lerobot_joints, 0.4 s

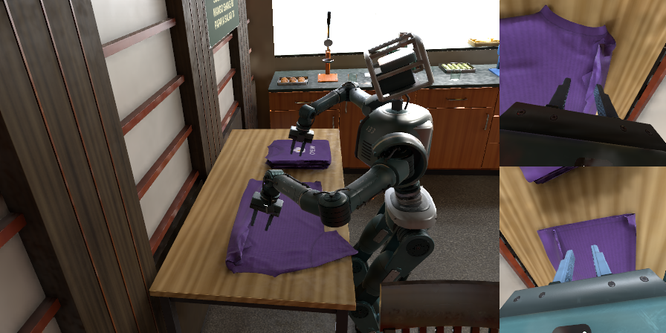R joints 97 73 -102 125 -103 76 -37, 414 -296 983, 26 0 -97, -97 -2 -26, 33. L joints 81 51 -90 103 68 -75 142, 517 236 940, 30 1 -95, 95 -7 30, 45. Torso joints 426. Base. Camera 296 1410 1811, 18 -87 -46, -98 -16 -7
{"right_j1.pos": 97.3, "right_j2.pos": 72.8, "right_j3.pos": -101.6, "right_j4.pos": 124.8, "right_j5.pos": -102.8, "right_j6.pos": 75.8, "right_j7.pos": -37.0, "right_grip.pos": 30, "left_j1.pos": 81.4, "left_j2.pos": 51.3, "left_j3.pos": -90.2, "left_j4.pos": 103.5, "left_j5.pos": 68.3, "left_j6.pos": -74.5, "left_j7.pos": 141.6, "left_grip.pos": 41, "t1.pos": 425.7, "forward.pos": 0.0, "left.pos": 0.0, "turn_left.pos": 0.0}

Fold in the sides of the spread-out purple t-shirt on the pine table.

{"right_j1.pos": 97.3, "right_j2.pos": 72.8, "right_j3.pos": -101.6, "right_j4.pos": 124.8, "right_j5.pos": -102.9, "right_j6.pos": 75.7, "right_j7.pos": -37.0, "right_grip.pos": 30, "left_j1.pos": 82.4, "left_j2.pos": 49.8, "left_j3.pos": -94.0, "left_j4.pos": 102.6, "left_j5.pos": 66.8, "left_j6.pos": -71.5, "left_j7.pos": 127.7, "left_grip.pos": 55, "t1.pos": 426.1, "forward.pos": -0.1, "left.pos": 0.0, "turn_left.pos": 0.0}
